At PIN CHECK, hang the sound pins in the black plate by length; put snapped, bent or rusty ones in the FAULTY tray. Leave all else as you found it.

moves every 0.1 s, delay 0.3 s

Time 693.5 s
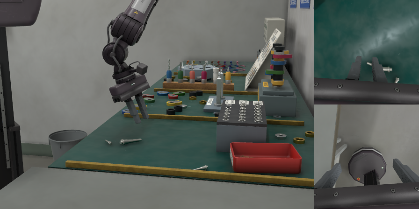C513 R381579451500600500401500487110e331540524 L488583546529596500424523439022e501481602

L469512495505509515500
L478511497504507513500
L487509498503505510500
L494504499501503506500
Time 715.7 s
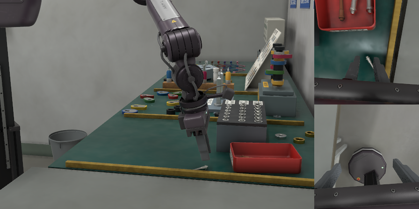C513 R381579451500600500401500487110e331541525 L534592494523597509473515405028e496482546

L499499501502517504500
L499498501502518503500
L499498501502518503500
L499499501502517504500
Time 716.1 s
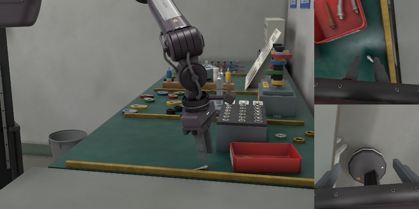C513 R381579451500600500401500487110e331541525 L534592494519598508450517415028e496481545

L498499501502517504500
L499499501502518503500
L499499501501518503500
L499498501501518503500
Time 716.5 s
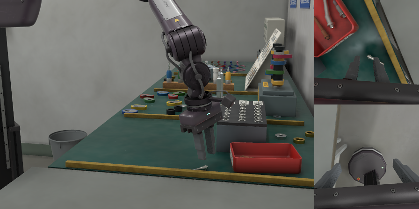C513 R381579451500600500401500487110e331541525 L535592494516599506428515432028e496480545

L499498501501518503500e498505499
L499499501501518503500
L499500502501517503500
L499499501500518503500
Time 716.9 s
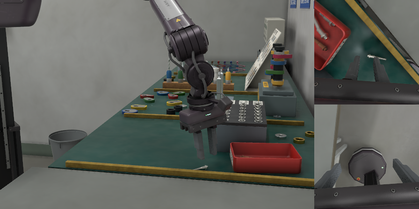C513 R381579451500600500401500487110e331541525 L535592494512599504411513455028e497479545

L499498501500518503500e499504498
L498498501500518503500
L498499502500518503500
L499499501500518503500
